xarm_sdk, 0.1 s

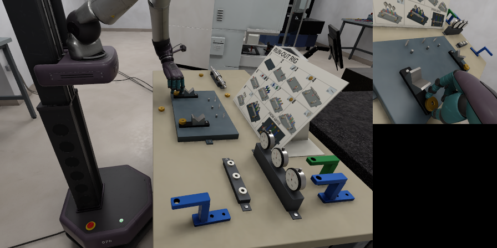R 401 -15 914, 1 0 -100, 35 -94 1, 3, tips 1 33 124, 29 57 125, 6 45 75, -9 41 67, -20 39 60. Base. Camera 236 -910 1331, 20 81 -55, 98 -21 4
arm.set_servo_cartesian([401.2, -15.2, 913.6, 179.6, -0.5, 20.3])
arm.set_gripper_position(23)
arm.move_thumb(1.2, 33.2, 124.3)
arm.move_index(28.8, 56.9, 125.4)
arm.move_middle(6.4, 44.7, 75.3)
arm.move_ring(-9.4, 40.7, 67.0)
arm.move_little(-20.4, 39.2, 60.5)
base.move(0.0, 0.0, 0.0)

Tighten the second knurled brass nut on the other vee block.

arm.set_servo_cartesian([401.4, -15.6, 913.6, 179.6, -0.5, 20.2])
arm.set_gripper_position(0)
arm.move_thumb(17.2, 44.2, 122.3)
arm.move_index(22.5, 43.3, 120.0)
arm.move_middle(6.4, 44.7, 75.2)
arm.move_little(-20.2, 39.2, 60.7)
